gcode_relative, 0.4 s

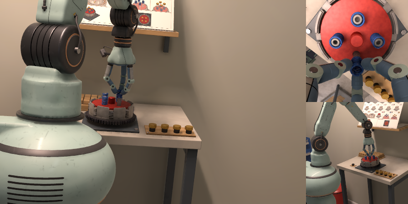R 345 -179 129, 1 -2 -100, 27 -96 2, 16, tips 0 -17 146, 15 8 146, -13 8 146. Base. Camera -1035 -135 431, 97 -11 -24, -9 -99 9

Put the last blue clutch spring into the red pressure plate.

G91 G1 X0.3 Y-0.2 Z-8.8 A0.0 B0.0 C0.0 S1.1
M100 (index) -1.2 0.1 -0.9
